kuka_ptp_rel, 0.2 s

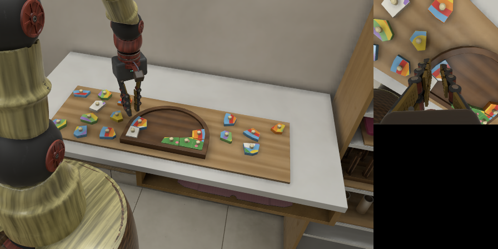R joints -10 9 38 102 0 30 -42, 497 86 85, 0 0 -100, 80 -61 0, 18. Torso joints 249. Base. Camera -235 -396 792, 69 28 -67, 41 -91 5

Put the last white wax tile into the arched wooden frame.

PTP_REL {A1 -5.33, A2 1.53, A3 -0.79, A4 -2.17, A5 -0.07, A6 1.23, A7 16.22}
GRIP(26.9)
